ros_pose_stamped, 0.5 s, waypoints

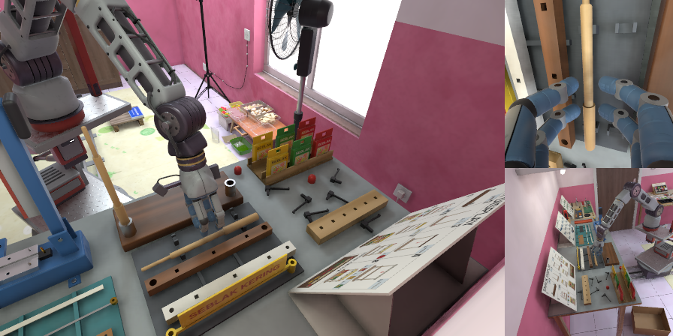R 971 -54 62, 27 -14 -95, -86 42 -30, 22, tips 18 -19 147, 18 19 146, -18 19 146, -18 -19 147. Base. Camera 1274 -349 572, -41 65 -64, 85 53 1
pose: {position: {x: 0.9715, y: -0.0544, z: 0.0624}, orientation: {x: -0.522, y: 0.839, z: -0.131, w: 0.078}}
gripper: {position: 0.0218}
thumb: {thumb_x: 0.0182, thumb_y: -0.0188, thumb_z: 0.1468}
index: {index_x: 0.0184, index_y: 0.0190, index_z: 0.1465}
middle: {middle_x: -0.0184, middle_y: 0.0191, middle_z: 0.1463}
ring: {ring_x: -0.0184, ring_y: -0.0188, ring_z: 0.1467}
base: {forward: 0.0000, left: 0.0000, turn_left: 0.000}

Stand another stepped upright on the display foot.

pose: {position: {x: 0.9818, y: -0.0591, z: 0.0294}, orientation: {x: -0.522, y: 0.839, z: -0.133, w: 0.081}}
gripper: {position: 0.0220}
thumb: {thumb_x: 0.0182, thumb_y: -0.0190, thumb_z: 0.1468}
index: {index_x: 0.0184, index_y: 0.0188, index_z: 0.1461}
middle: {middle_x: -0.0184, middle_y: 0.0195, middle_z: 0.1464}
ring: {ring_x: -0.0184, ring_y: -0.0187, ring_z: 0.1467}
